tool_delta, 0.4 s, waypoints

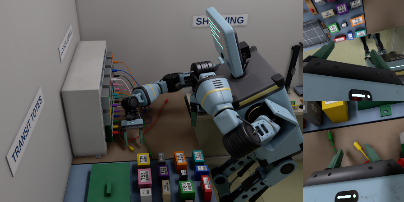R -97 1022 1213, 10 81 -57, -98 0 -18, 66. L 189 722 1030, 0 100 1, 41 -1 91, 110. Base. Camera 1056, 0 53 85, 100 1 0

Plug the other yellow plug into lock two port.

R495500522500500499500 L500500500500500500500 B500500500
